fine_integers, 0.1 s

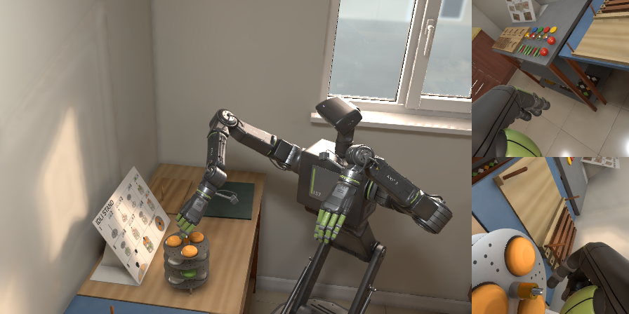R 587 -297 214, 24 -44 -86, 88 48 0, 24, tips 15 20 125, 15 74 125, 7 44 74, -10 40 66, -21 39 60. L 502 203 422, 0 0 -100, -100 0 0, 96, tips 15 12 123, 21 -106 124, 4 -106 125, -13 -107 122, -28 -104 102. Base. Camera 1535 669 1194, -70 -55 -45, -63 78 3
58710,-29712,21382,13625,22900,-3673,2414,1489,1972,12451,1495,7415,12525,669,4358,7407,-988,4037,6614,-2146,3897,5978,50214,20305,42230,22205,-22181,-34,9600,1508,1198,12309,2108,-10565,12424,399,-10619,12530,-1253,-10691,12154,-2813,-10437,10222,0,0,0

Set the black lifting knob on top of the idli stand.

56523,-34113,22327,15184,22457,-3865,3022,1494,1593,12447,1495,7746,12519,667,4361,7420,-993,3996,6514,-2128,3884,5991,50196,20324,42238,22215,-22187,-39,9600,1508,1198,12309,2108,-10564,12424,399,-10618,12530,-1253,-10690,12154,-2813,-10437,10222,9,2,-2
